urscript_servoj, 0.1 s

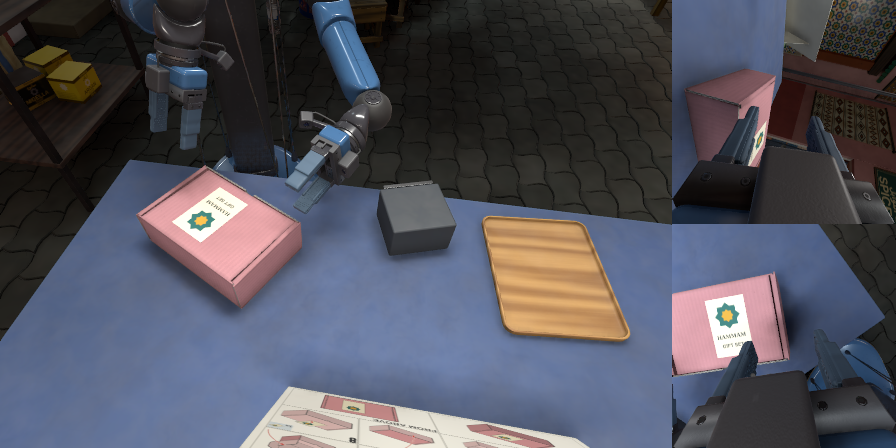R joints -26 13 102 -24 -107 64, 522 -97 181, 28 -30 -91, -73 -68 0, 70. L joints 7 17 60 84 -53 -7, 668 107 137, 66 -72 -21, 14 -15 98, 59. Torso joints 741. Base. Camera 1145 70 638, -62 13 -77, 19 98 2
servoj([-0.4529, 0.2327, 1.7869, -0.4175, -1.8632, 1.1198]) # right
rq_move(65) # right
servoj([0.1175, 0.2962, 1.0559, 1.4711, -0.9205, -0.1164]) # left
rq_move(94) # left
set_torso([0.741])
set_base([0.000, 0.000, 0.0000])

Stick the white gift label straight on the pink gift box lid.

servoj([-0.4537, 0.2328, 1.7869, -0.4180, -1.8636, 1.1204]) # right
servoj([0.1689, 0.2796, 1.1281, 1.4261, -0.9775, -0.0564]) # left
rq_move(64) # left
set_base([0.000, 0.000, -0.0001])
